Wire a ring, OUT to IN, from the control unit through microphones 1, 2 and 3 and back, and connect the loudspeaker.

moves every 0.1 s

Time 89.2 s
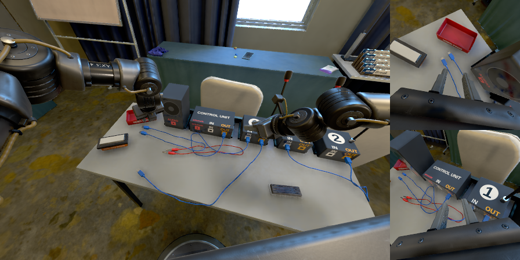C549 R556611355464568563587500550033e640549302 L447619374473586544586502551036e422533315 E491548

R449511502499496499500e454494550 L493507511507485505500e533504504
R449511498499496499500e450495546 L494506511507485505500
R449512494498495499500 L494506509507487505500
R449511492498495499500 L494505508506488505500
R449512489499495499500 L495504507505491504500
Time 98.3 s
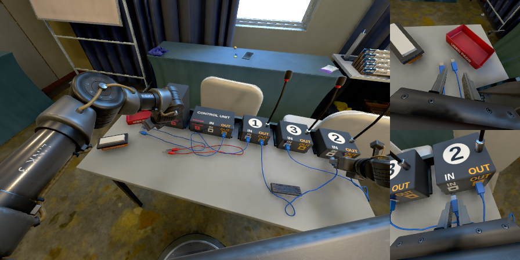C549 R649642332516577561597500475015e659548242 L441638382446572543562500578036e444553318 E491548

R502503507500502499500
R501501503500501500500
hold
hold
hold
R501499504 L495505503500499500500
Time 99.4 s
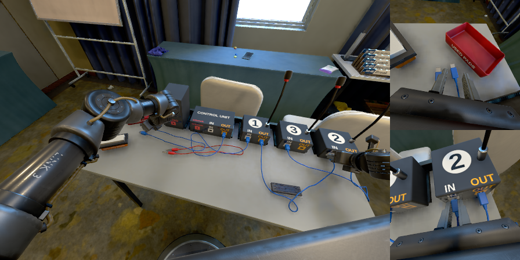C549 R651642338517577561596500474015e659550248 L435646387444572541559500581036e444565317 E491548

R503499510502500499500 L494512504e497516497
R503499509 L497508502
R504499508 L499504502
R504499506 L500501502500500500464
R503499501501500500500 L501501501
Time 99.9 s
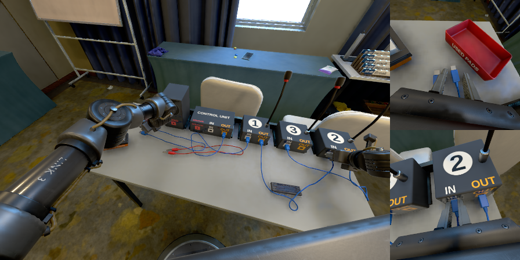C548 R652643340516577561597500474015e660551250 L433651389444572541559500581036e444570317 E491548

R502499497500501500500e500501493
R501499496
hold
hold
R501499497 L500500500
hold
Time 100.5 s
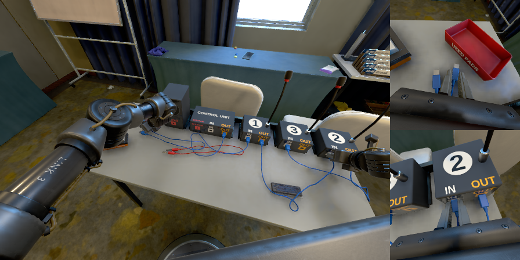C549 R651642339516577562597500474015e659551248 L433651389444572541559500581015e444570316 E491548

hold
hold
R500499499500500500500
hold
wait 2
R500500500
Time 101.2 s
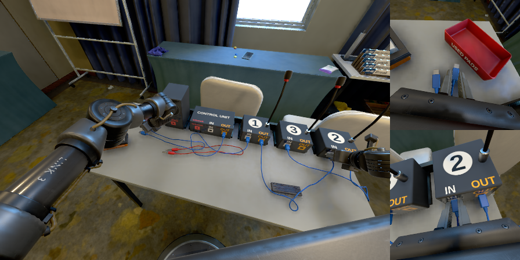C549 R651642340516577562597501474015e659551248 L433651389444572541559500581015e444570316 E491548

hold
hold
hold
R500500499500500500515 L500492500500502500500
L500483500500504500500
L504475499500507500500
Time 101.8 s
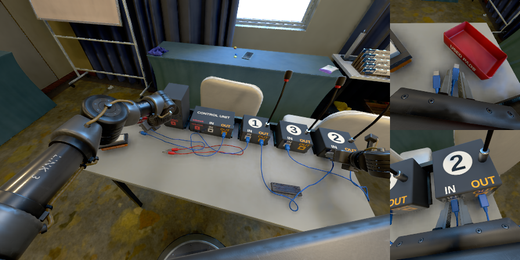C549 R651643339516577562597501474026e659551248 L433647389445572542561500579015e441566317 E491548

R500499500 L512473496500509500500
L523479492500512500500
R500498499 L534488488500515500500
R499493494 L543496484500517500500
R497486488500498499500 L547499482500517500500
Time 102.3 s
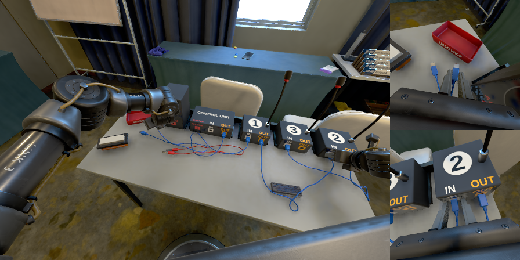C549 R651641338516577562597501474030e659550247 L447638384457572555579500561015e435555318 E491548

R491479486500496499503 L550500481500518500500
R483473487500495500500 L550500481500518500500e515492501
R472472496500493500500 L551500481500518500500
R462475505500490500500 L550501482499518500500
R454476510500488500500 L551501482499519500500
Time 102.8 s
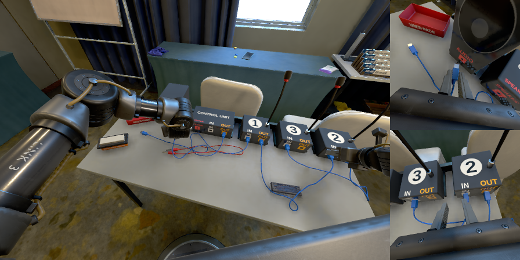C549 R639628335509577563599500486033e659547240 L475638374478572566595500532015e442552318 E491548

R452475511500488500500 L550501481500519499500
R452474510500489500500 L550500480500518499500e512503499
R451474510500489501500 L550500480500518500500e511509499
R451475511500488501500 L548500481500518500500e512505498
R450476511500488500500 L547501482500517499500e511506498
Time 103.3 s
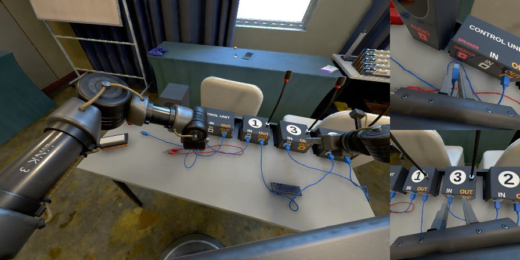C549 R613614340495577564600500508033e659549252 L503638364502572569600500497015e450553317 E491548

R450477510500488500500 L538503492500515500500e505511499
R450478511500488500500 L529506502500512500500e503511499
R449480511500489500500 L518508511500508499500e499510500
R448482511500489500500 L510507515500505499500e496509501
R447482510500488500500 L504506512500503500500e495512500
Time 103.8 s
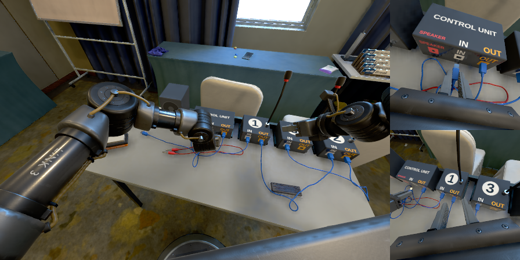C549 R588604345483576562596500527033e653552278 L517641364515572568598500479015e452559317 E491548

R448483510500488500500e477494551 L501504507e495510501
R448483510500488501500e474485547 L500501503
R448482510500489501500e472477543
R448482509501489500500e470470539
R448483510501488500500e468472535
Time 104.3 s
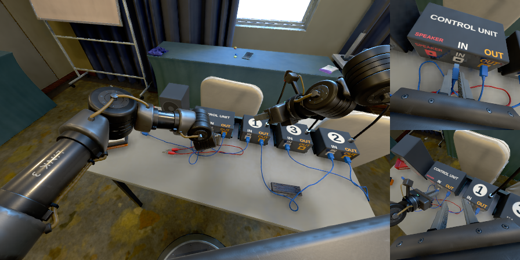C549 R557593351468576557587500549033e638543303 L517642367516572567597500477015e451561317 E491548

R448483510500488500500e468480533
R449483509500488501500e467487530
R448482509500488501500e464488529 L500500500
R448483510500488500500e464488527
R448484510501488500500e463488524
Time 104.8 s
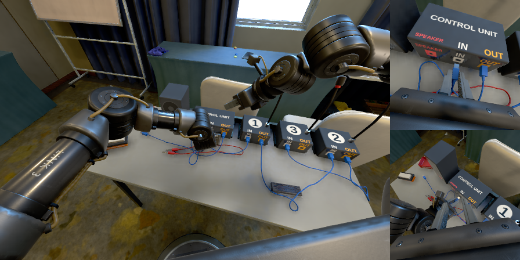C549 R532585356457576549575500566033e619534320 L517642367516572567597500477015e451561317 E491548

R448484509501489501500e463491522
R448485509500489501500
R448487509500488501500
R448489509501488501500
R447491509501489501500
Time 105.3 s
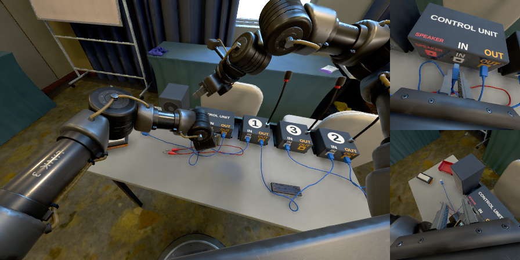C549 R500577361446575537557500582033e598531331 L517643367516572567597500477015e451561317 E491548

R447492509500489500500
R448493509500489500500
R449493509501489501500
R453494509501489501500e460496505
R462495507501491501500
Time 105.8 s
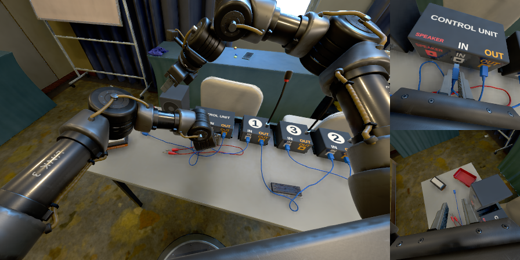C549 R472573366439575525538500592033e574529336 L517642367516572567597500477015e451561317 E491548

R473496505501494501500
R484498502500497500500
R492499501500499500500
R497499501
hold
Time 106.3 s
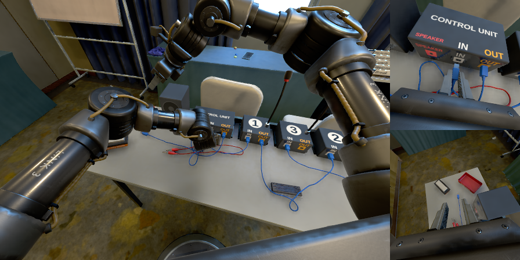C549 R464572368437575522533500594033e566528337 L517642367516572567597500477015e451561317 E491548

hold
L502500504500501500500
L504500508500502500500
L504500510
L504500510
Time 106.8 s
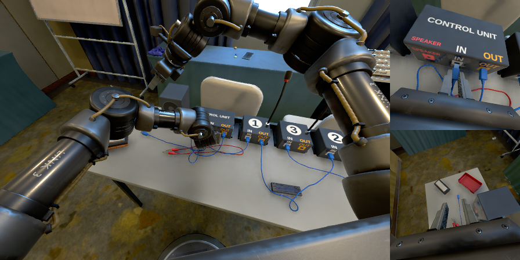C549 R464572368437575522533500594033e566528337 L519642370517572567597500475015e452561317 E491548

L503500511501500499500
L503500511
L503500510502500499500
L502500509
hold
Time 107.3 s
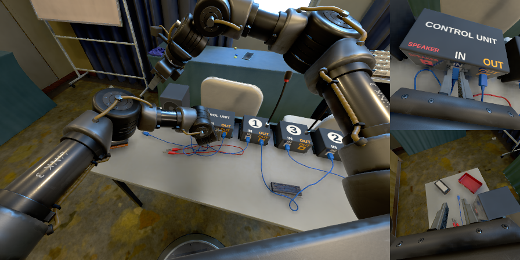C548 R464572368437575522533500594033e566528337 L520642374517572567597500475015e453562317 E491548

L502500507
L501500503501500500500
L499500498500500500500
L499500497
hold
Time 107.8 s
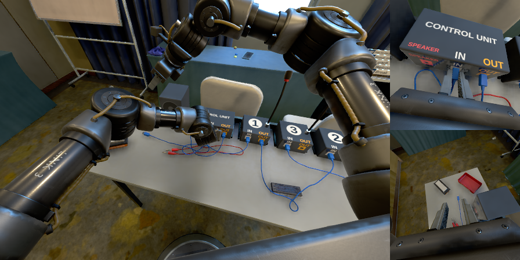C549 R464572368437575522533500594033e566528336 L519642372517572568597500475015e452561316 E491548

hold
hold
L500500500500500500500
hold
hold
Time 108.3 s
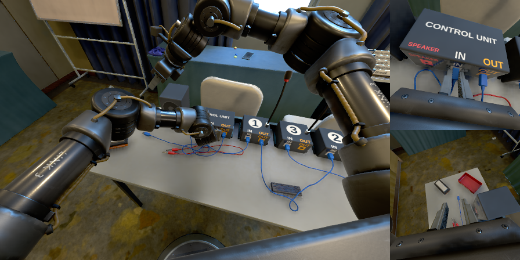C549 R464572368437575522533500594033e566528337 L519642373517571568597500475015e452562317 E491548

hold
L500500499500500500515
hold
hold
L499499500
hold
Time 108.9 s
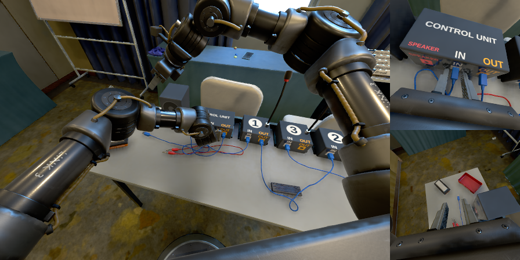C549 R464572368437575522533500594033e566528337 L519642373517571568597500475030e452562317 E491548

hold
hold
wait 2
L499495495
L497488489500499500503
L495477482501498500500
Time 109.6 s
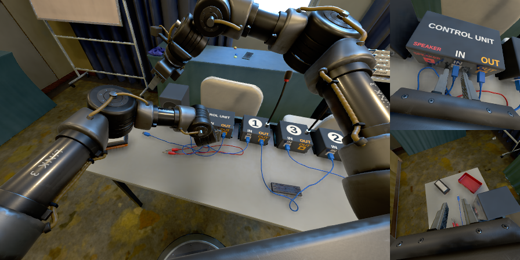C549 R464572368437575522533500594033e566528336 L519640370517571568597500476030e451560317 E491548

L492468476501498500500
L489460474501498500500
L487456474
L487455475e494463499
L487454476500499500500e500449495
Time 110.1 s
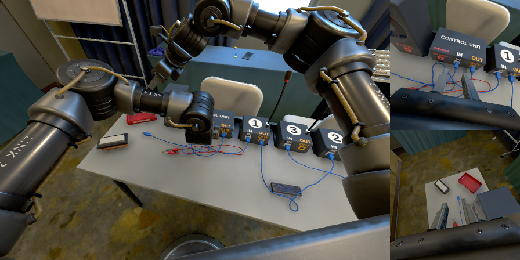C549 R464572368437575522533500594033e566528336 L512616356516570569598499478033e446546318 E491548

L487454476e506436489
L487454475e507428482
R498506499500500501500 L486454475500499501500e507427475
R495515500 L486455475e502437473
R492529503501500502500 L486455475500499500500e498440469
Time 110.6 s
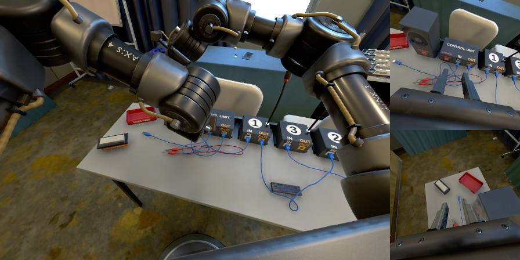C549 R462576368436574522533500594033e565531337 L505591342515569570598500479033e448510308 E491548

R488541505502501504500 L486455475e493445467
R486549504502502505500 L486455475e488454469
R486551504502502505500 L486455475e483459469
R485551504502501504500 L486455476e483456461
R485552504502501504500 L484455475500499500500e480457456
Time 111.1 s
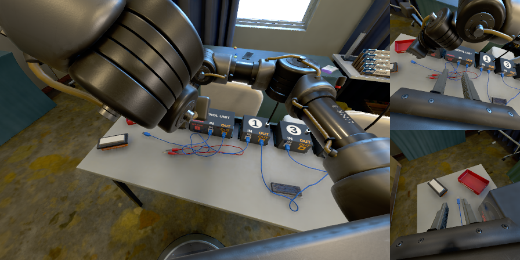C549 R454603370431568526535500594033e563551339 L497567329515569571598500480033e441484289 E491548

R486551504502502505500 L480457475e473466460
R486552504502502505500 L475459475
R486550505502501505500 L469463478
R486548505502501505500 L464467479
R488541504502501504500 L460471480500499500500e449494471
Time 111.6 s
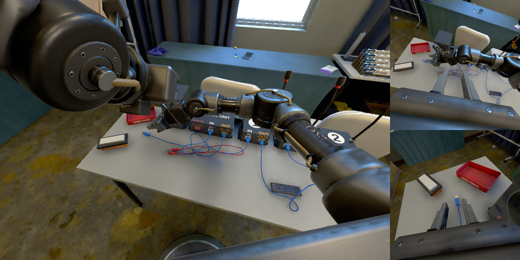C549 R447631372426561529537500593033e558573337 L482547316515569571598500480033e421471269 E491548

R491529502501501503500 L458474481
R496518502501501502500 L457475482
R498509501 L456476482
R499504501 L455477482500499500500
R499501500 L455476482
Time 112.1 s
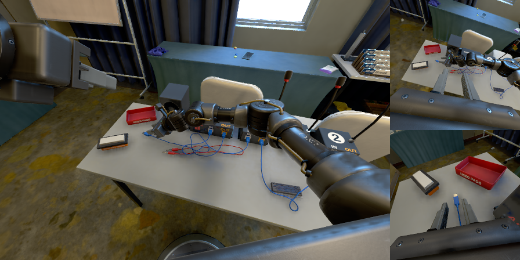C549 R445638373425559531538500593033e556581335 L458534306514568572598500482033e391474252 E491548

L455476482e452519459
L455476482
L455477482500499500500
L455479483
L453484487
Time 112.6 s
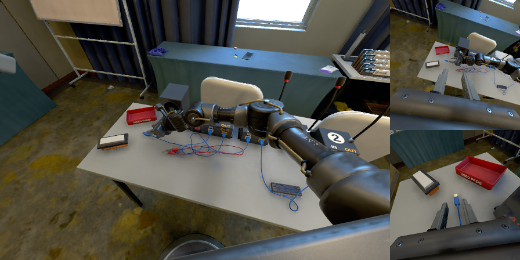C549 R445638373425559531538500593033e555581335 L433522297513568572598499482033e368487232 E491548

L450491490e470534474
L449503495501499500500
L450514501
L454524507e476541490
L459530511500499501500e479540490
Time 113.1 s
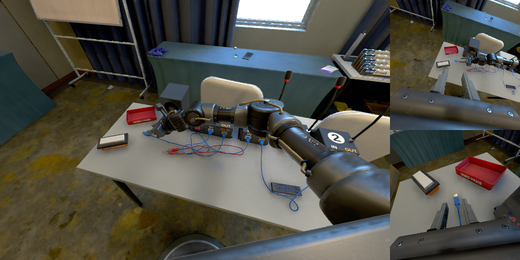C549 R445638373425559531538500593033e556581335 L407528297513567573599499483033e352509222 E491548

L461533512e482540491
L462534512e484542491
L462534512500499500500e487541491
L461535513
L463533512501499500500
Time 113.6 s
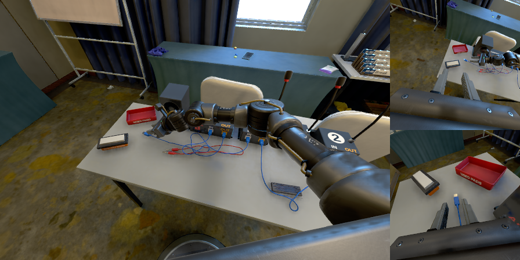C549 R445638373425559531538500593033e556581335 L386547303512567573599499484033e344531217 E491548

L466531511
L472525509
L479518507
L487511504
L493506502
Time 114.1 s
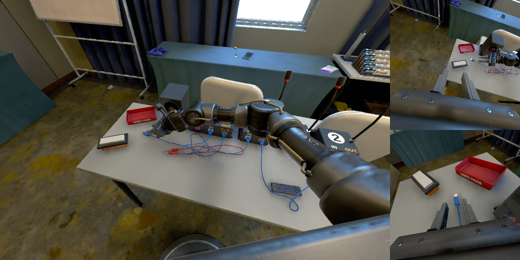C549 R445638373425559531538500593033e556581335 L374557307512567573599500484033e342546213 E491548

L497502501
L500500501500499500500
hold
hold
hold
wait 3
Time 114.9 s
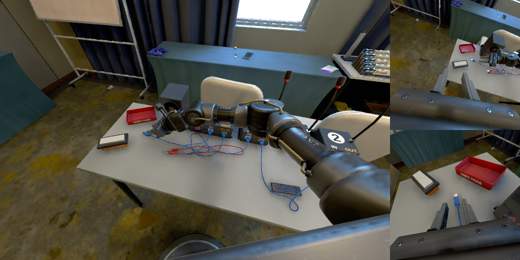C549 R445638373425559531538500593033e556581335 L374558307512567574599500485033e342546213 E491548

L501499500
hold
hold
R495505502
R490511505
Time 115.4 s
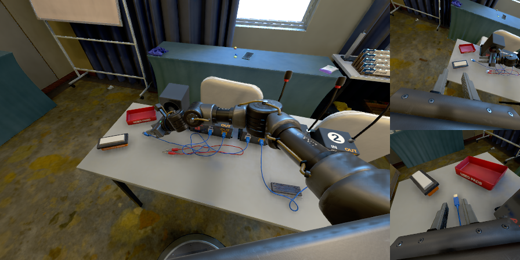C549 R443639374425559531538500592033e554581335 L374557307511567574599500485033e342546214 E491548

R485518506
R483521507
R485520506
R490516504
R495511502
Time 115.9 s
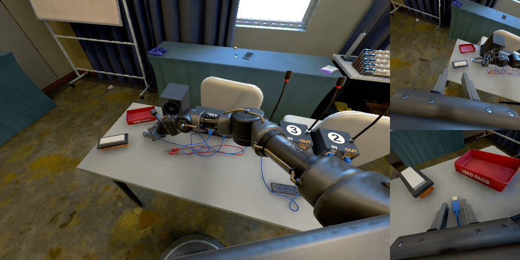C549 R437649377425559530538500593033e543587331 L374558307512567574599500485033e342546214 E491548

R498506501
R499503501
hold
hold
R500500500500500500467
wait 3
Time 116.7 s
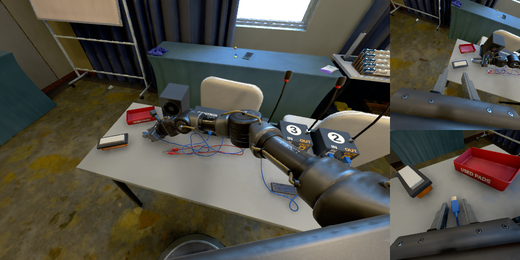C549 R436650377425559531538500593033e541588330 L374558307512567574599500485033e342546214 E491548

hold
hold
hold
hold
hold
hold
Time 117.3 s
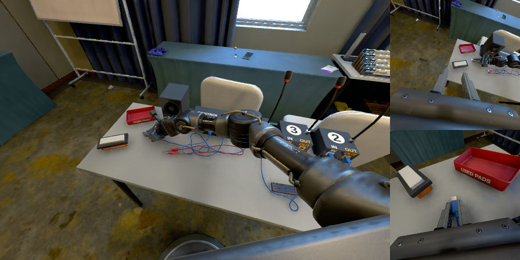C549 R436650377425559531538500593015e541588330 L374558307512567574599500485033e342546214 E491548

R501491500500502500500
R502482500500504500500
R507473499500506500500
R515468498500508500500
R528473495500510500500
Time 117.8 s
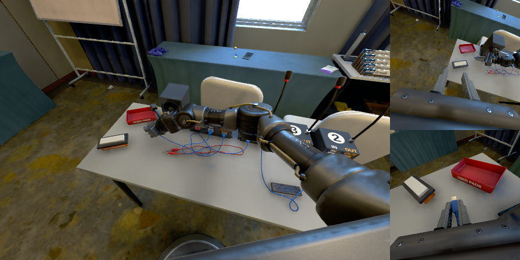C549 R440638377429559539548500588015e547583333 L374558307512567574599499485033e342546214 E491548

R540480491500511500500
R548486489499511500500
R552488489499510500500
R553490488500510500500
R553491487500511500500
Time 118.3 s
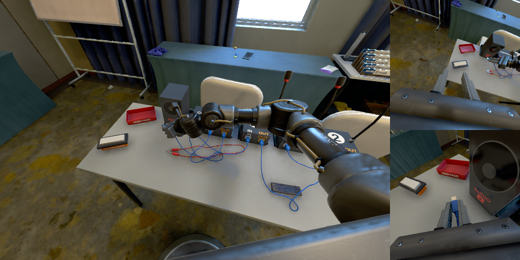C549 R467631370438559552565500576015e572581335 L374558307512567574599499485033e342546213 E491548

R553493487500511500500e542495495
R554494487500511500500
R554496488500511500500
R554498488499511499500
R554499487499511499500
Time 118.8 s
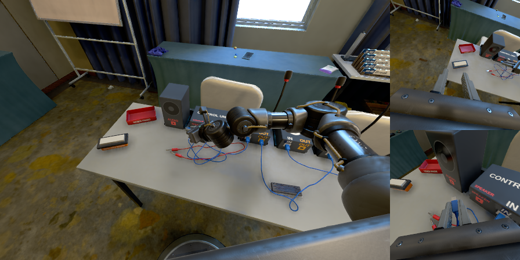C549 R493628364449559563578500563015e595579331 L374558307512567574599499485033e342546214 E491548

R555500487500511500500
R554502487500511500500
R554502487500511500500
R555502487500512500500e536492480
R555501487499511499500e535491478
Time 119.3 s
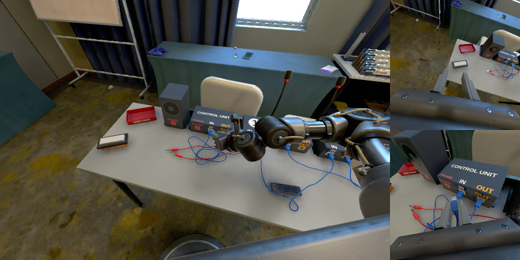C549 R526628357465559573590500543015e616577320 L374557307512567574599500485033e342546214 E491548

R555501487499511499500e538496473
R555502487500511500500e541499463
R555502487500511500500e543506453
R554501487500511500500e542512443
R553501486500511500500e539511437
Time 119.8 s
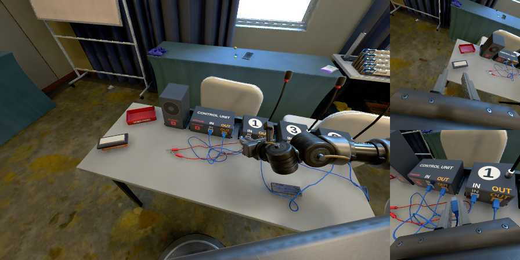C549 R556629349480560578597501524015e638579298 L374558307512567574599500485033e342546213 E491548

R553501486501511500500
R553501488501511500500e526501445
R553502489501510500500
R554505489501511499500
R554508488501511499500
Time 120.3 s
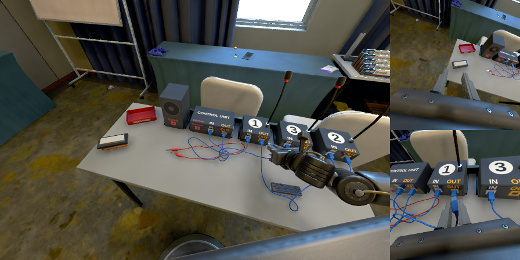C549 R582631343495560580600500506015e653576271 L374558307512567574599499485033e342546214 E491548

R555510488501512499500
R554511487500512500500
R553512487500511500500
R551512488500511500500
R543512495500510500500
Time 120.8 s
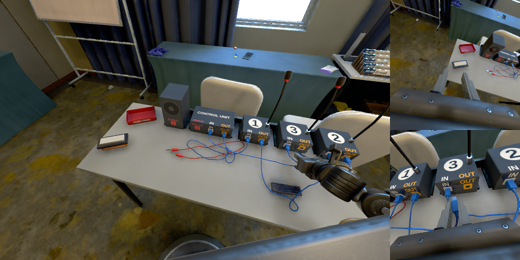C549 R611636336511559580599500486015e657562264 L374558307512567574599500485033e342546214 E491548

R533512503500508500500
R522511510500506500500
R513509515500505499500
R506507513
R503504508500502500500
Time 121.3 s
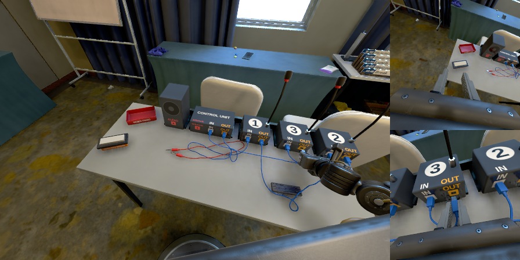C549 R622642341521559578597500475015e657561264 L374558307512567574599500485033e342546213 E491548

hold
hold
hold
R501500505
R503500509499499500500
R504500511
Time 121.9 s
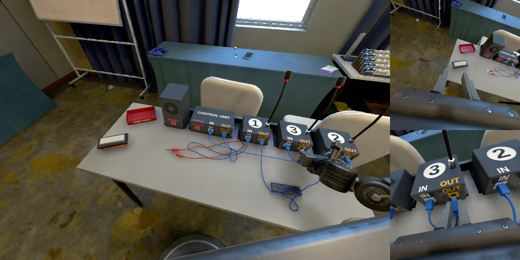C549 R623642344521559578597500474015e657561265 L374558307512567574599500485033e342546214 E491548

R504500511500500500500
R504500511
R504500511501500500500
R504500510
R504499509
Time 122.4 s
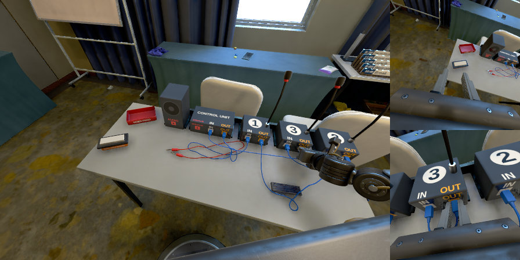C548 R624642348520559578597500475015e657561266 L374558307512567574599500485033e342546214 E491548

R504499509
R504500508
R503500504
R502500499501500499500
R501500499
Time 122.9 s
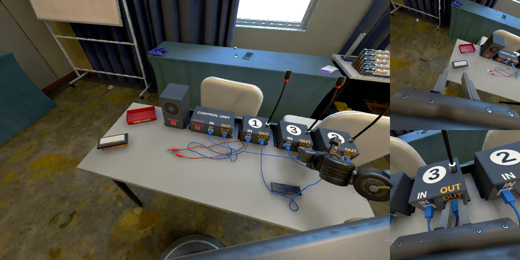C549 R624642347520559578597500475015e657561265 L374558307512567574599500485033e342546214 E491548

R500500499500501500500
R501500499
hold
L501500500
R501500498 L501500500
R501500497
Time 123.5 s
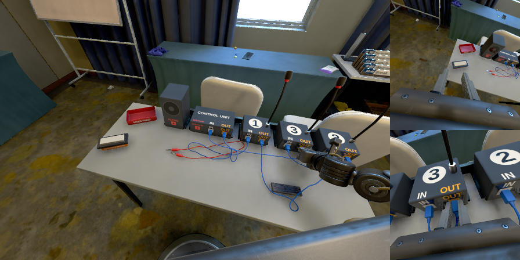C549 R624642347521559578597500474015e657561265 L374558307512567574599500485033e342546213 E491548

hold
hold
R500500499500500500500
hold
hold
hold
